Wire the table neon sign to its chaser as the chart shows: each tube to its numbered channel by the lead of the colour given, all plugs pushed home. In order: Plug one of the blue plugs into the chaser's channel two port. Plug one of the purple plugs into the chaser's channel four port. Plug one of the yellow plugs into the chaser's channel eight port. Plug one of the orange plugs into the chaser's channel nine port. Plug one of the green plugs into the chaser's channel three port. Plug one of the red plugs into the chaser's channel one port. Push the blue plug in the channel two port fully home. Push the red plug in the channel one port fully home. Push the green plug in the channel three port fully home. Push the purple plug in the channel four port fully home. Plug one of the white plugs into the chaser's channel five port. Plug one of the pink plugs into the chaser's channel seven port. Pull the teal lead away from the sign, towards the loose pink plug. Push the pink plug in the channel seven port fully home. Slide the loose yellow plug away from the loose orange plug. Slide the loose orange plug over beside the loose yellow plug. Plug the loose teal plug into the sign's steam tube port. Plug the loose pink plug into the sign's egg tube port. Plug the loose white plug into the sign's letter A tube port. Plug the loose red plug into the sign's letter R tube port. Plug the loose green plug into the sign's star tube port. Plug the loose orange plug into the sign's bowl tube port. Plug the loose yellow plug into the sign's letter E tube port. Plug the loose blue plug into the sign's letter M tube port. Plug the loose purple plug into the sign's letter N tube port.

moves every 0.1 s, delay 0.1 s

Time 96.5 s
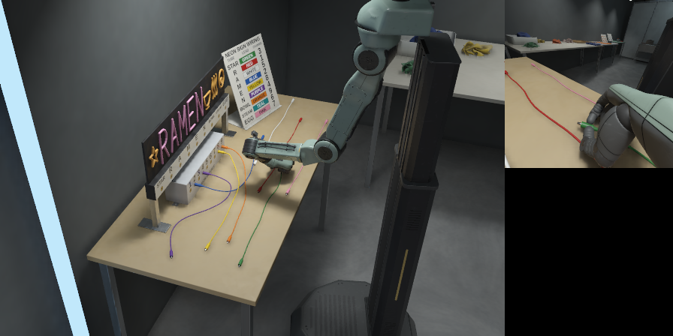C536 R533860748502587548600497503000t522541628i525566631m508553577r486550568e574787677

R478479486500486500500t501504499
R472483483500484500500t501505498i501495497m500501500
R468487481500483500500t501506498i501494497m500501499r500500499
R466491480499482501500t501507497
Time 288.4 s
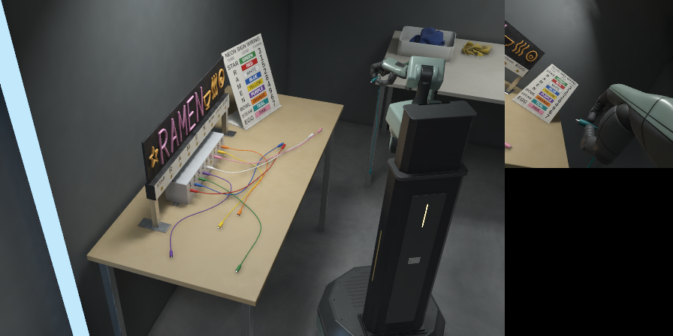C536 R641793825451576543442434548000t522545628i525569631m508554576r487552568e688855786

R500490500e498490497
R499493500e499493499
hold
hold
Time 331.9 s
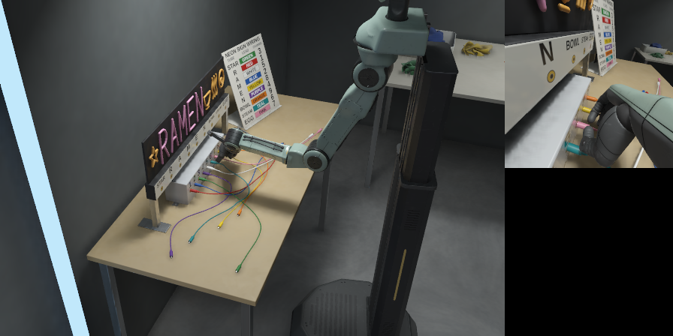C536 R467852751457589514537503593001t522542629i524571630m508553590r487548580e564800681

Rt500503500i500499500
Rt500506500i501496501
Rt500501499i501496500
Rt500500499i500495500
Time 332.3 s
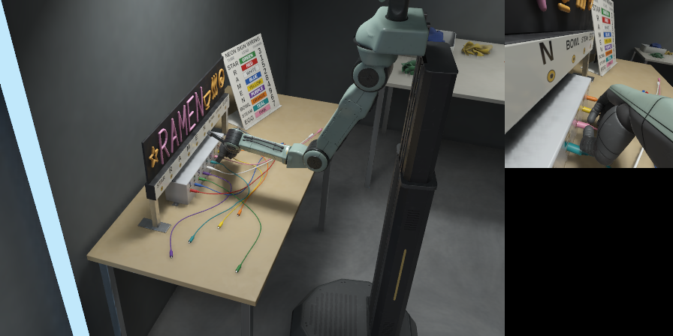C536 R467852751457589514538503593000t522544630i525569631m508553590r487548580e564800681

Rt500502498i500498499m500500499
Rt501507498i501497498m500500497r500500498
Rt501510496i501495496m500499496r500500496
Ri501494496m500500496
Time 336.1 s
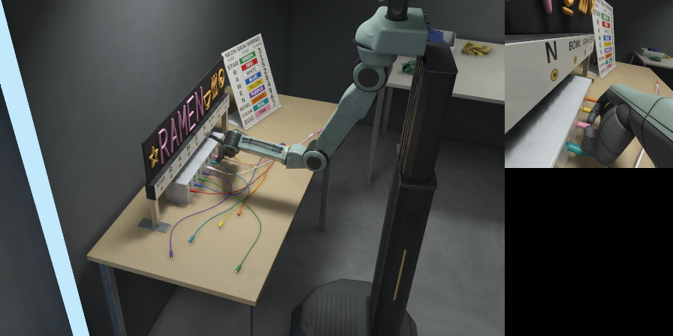C536 R467852751458589517538500593000t521543629i524569631m508554577r487551568e563800681

R500495499t500497500i499502500
R500491498t500499500i500502500m500499505r500498505
R499487492m500500507r500497507
R498485485i500500499m500500507r500497508
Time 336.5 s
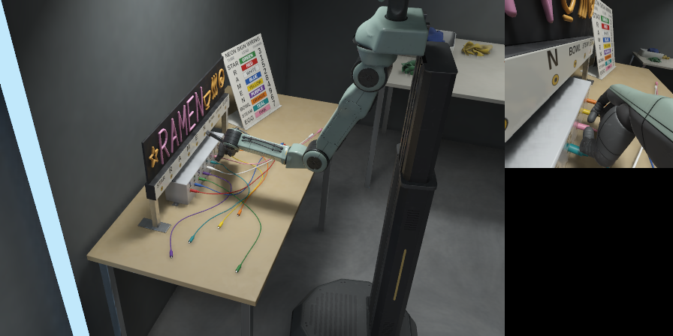C536 R467849751458589518538499593002t522541629i524572631m508553579r487550570e563800680

R494487475m500500507r500499507
R491490466m500499506
R487495459r500501503
R484498455499500500500
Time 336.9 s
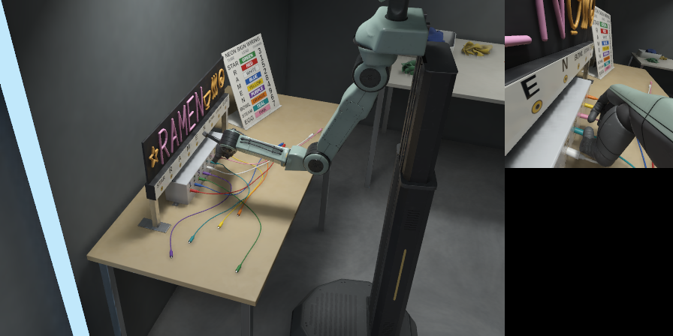C536 R464844738458589518538499593002t522541629i524572630m508552588r487548578e563800677

R483501455m500500501
R484502458
R486504464
R489505472
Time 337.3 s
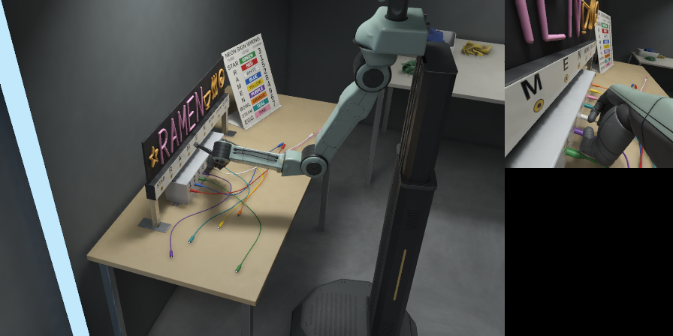C536 R457844719458589518538500592002t522541629i524572630m508552589r487549579e559799671

R493504482
R496502490
R498501496
hold
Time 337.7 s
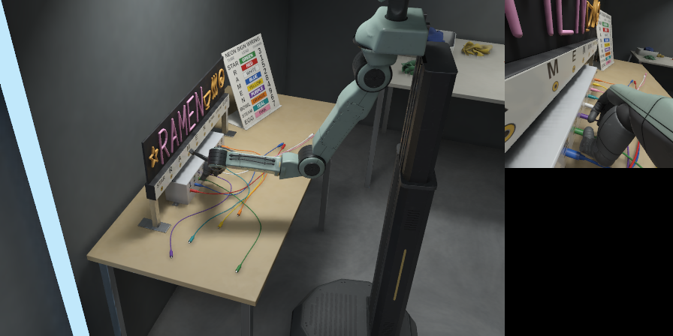C536 R454846711458589517538500593002t522541629i524572630m508552589r487549579e556798668

hold
hold
R502500498499498500500t501496499i500503500
R503498495499495500500i499504500
R505497491500491501500t500496500
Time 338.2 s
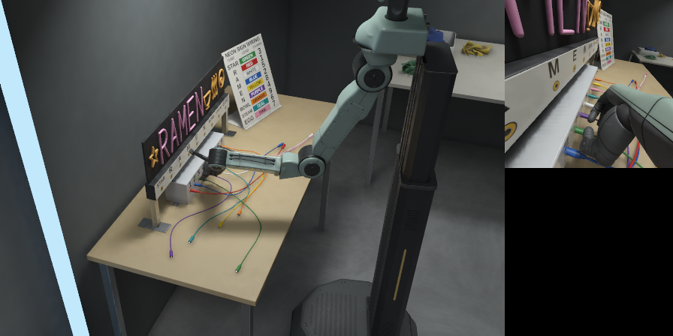C536 R454846711458589516537501593003t522541629i524572630m508552589r487549579e557798668

R506496487501487501500
R508498484501485500500
R508499483500483501500
R509500482500483501500
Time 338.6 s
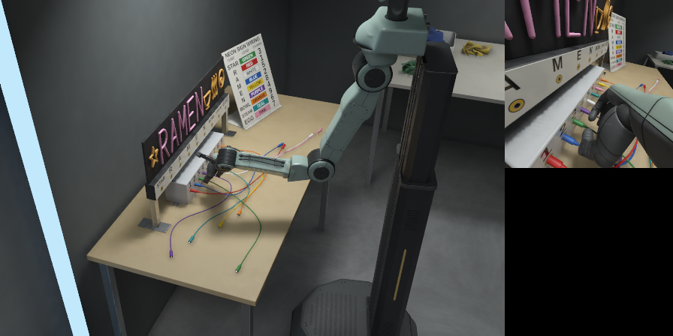C536 R457845705455589509519500598008t522537629i524576631m508552589r487549579e566802667

R509500482500483501500
R509500482500483501500
R509500481500483501500
R508500481500483501500
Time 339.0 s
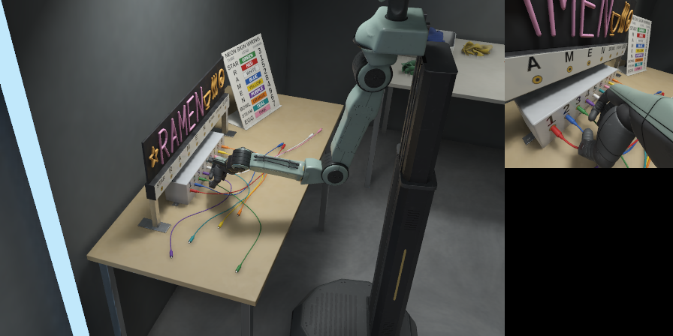C536 R461844697454589497493500600008t522537629i524576631m508552589r487549579e579805667

R508500482500483501500
R508500482500483501500
R508500482500482501500
R508500482500482501500
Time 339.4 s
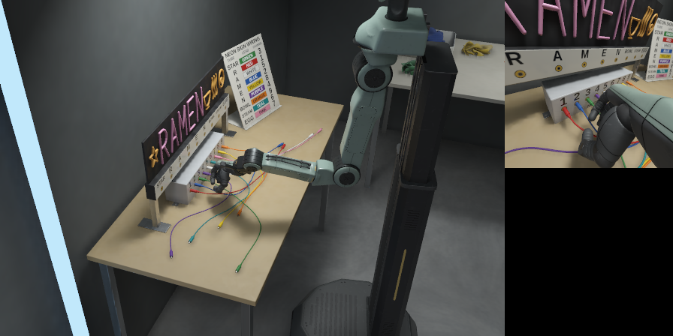C536 R465844688455588486467499594008t522537629i524576631m508552589r487549579e589807667

R509500483500483501500
R509501482499483501500
R508502482499483500500
R508503482500483500500
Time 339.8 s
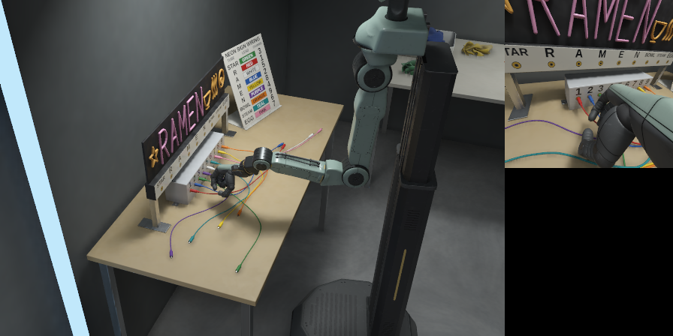C536 R469844679460588474443498582008t522537629i524576631m508552589r487549579e597807667

R507503482500483501500
R507505482499483501500
R507507483499483501500
R505512486499484501500
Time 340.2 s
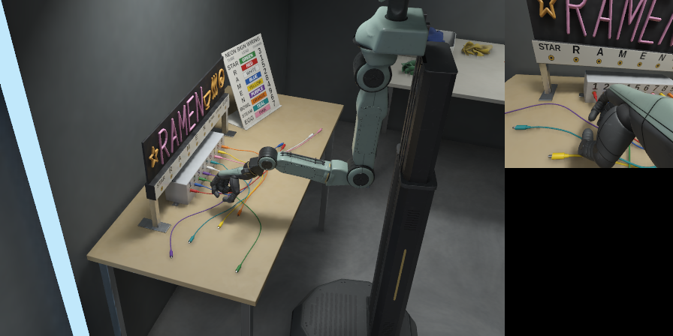C536 R472846671468588465424498565008t522537629i524576631m508552589r487549579e602807666

R504516487499485501500
R502518488500489500500
R500518489500493500500
R499515492
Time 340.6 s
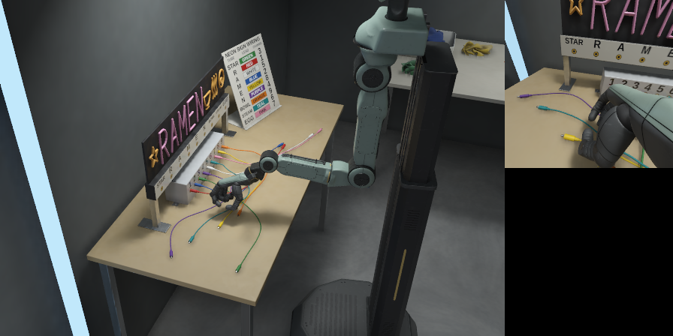C536 R474853665475588458412497547008t522537629i524576631m508552589r487549579e602807666

R499510496
R499505498
hold
hold
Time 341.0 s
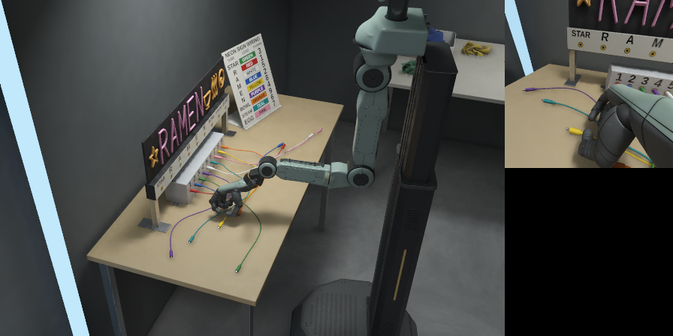C536 R474857662476587457410497544008t522537629i524576631m508552589r487549579e602807666

R499501498
R499503495
R497506492
R496509490
